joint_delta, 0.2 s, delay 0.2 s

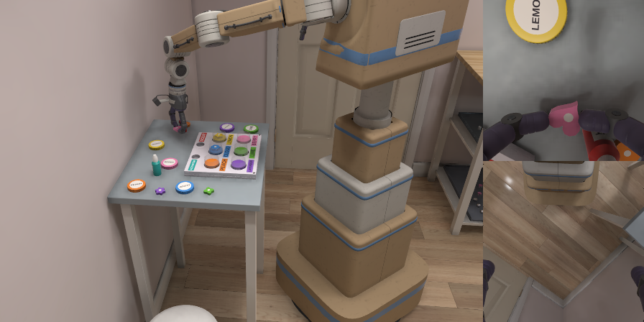R joints 118 -14 -89 90 -83 26 106, 283 29 1096, 0 0 -100, 0 100 0, 126, tips 0 -74 146, 0 74 147. L joints 71 51 -100 48 -62 2 -93, 394 560 807, 0 9 -100, 100 -5 0, 23, tips 0 21 129, 0 -19 130. Torso joints 563. Base. Camera -893 1078 1559, 72 -44 -54, -53 -85 -2

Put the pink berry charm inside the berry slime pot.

L561664551884395384625485t500499500i500503499 B500500500
